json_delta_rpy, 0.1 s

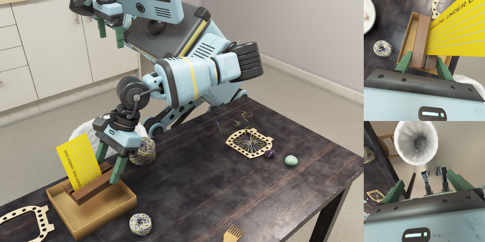R 428 62 258, 0 0 -100, 0 -100 0, 110. L 675 453 89, 49 6 -87, 13 -99 0, 59. Camera 891 1022 644, -51 -64 -57, -78 62 0

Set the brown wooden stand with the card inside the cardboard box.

{"left": {"position": {"x": 2.0, "y": -1.5, "z": -1.5}, "rotation": {"roll": -0.2, "pitch": -0.1, "yaw": -1.4}, "grip": 0.46}}
